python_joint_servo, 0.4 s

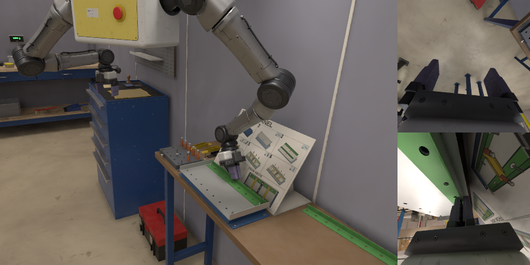R joints 27 41 -92 86 38 -78 6, 240 -320 59, -24 -41 -88, 87 -50 0, 3. L joints -27 45 7 126 43 -94 20, 264 410 290, 0 0 -100, 0 -100 0, 94. Torso joints 712. Base. Camera -724 -710 625, 81 48 -35, 52 -85 3
right.servo_j([0.474, 0.715, -1.610, 1.503, 0.671, -1.365, 0.106])
right.gripper.move(0.003)
left.servo_j([-0.464, 0.784, 0.127, 2.194, 0.755, -1.646, 0.348])
left.gripper.move(0.094)
torso.move(0.712)
base.move(0.000, 0.000, 0.000)

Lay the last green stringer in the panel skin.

right.servo_j([0.475, 0.720, -1.609, 1.511, 0.671, -1.370, 0.107])
right.gripper.move(0.012)
